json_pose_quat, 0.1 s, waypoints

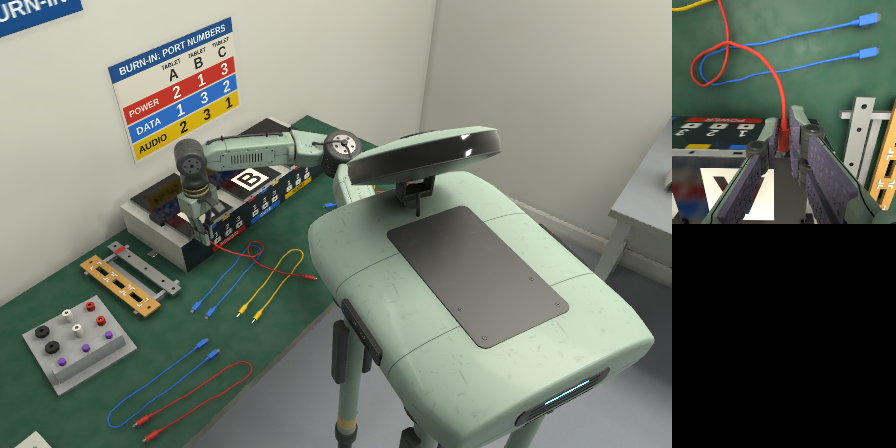R 641 281 120, -1 0 -100, -43 90 0, 10. Base. Camera -450 467 1125, 66 -34 -67, -45 -89 1
{"arm": {"position": [0.641, 0.281, 0.120], "rotation": [0.005, 0.223, -0.975, 0.000], "gripper": 0.010}, "base": [0.000, 0.000, 0.000]}

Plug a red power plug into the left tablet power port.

{"arm": {"position": [0.651, 0.285, 0.119], "rotation": [0.001, 0.222, -0.975, -0.002], "gripper": 0.000}}
